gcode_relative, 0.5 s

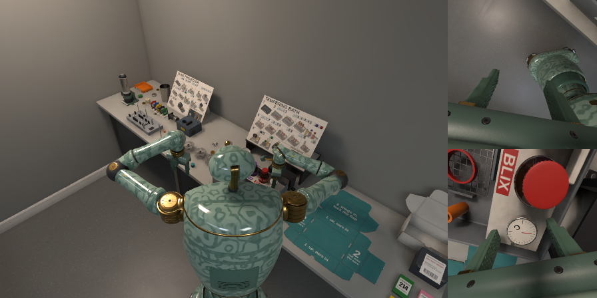R 438 -250 904, 0 4 -100, 97 -26 -1, 70. L 398 249 1028, -1 -1 -100, -40 -92 1, 68. Base. Camera -565 47 2008, 76 -1 -65, -1 -100 0

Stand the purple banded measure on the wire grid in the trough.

T1 G91 G1 X-4.9 Y-12.9 Z27.1
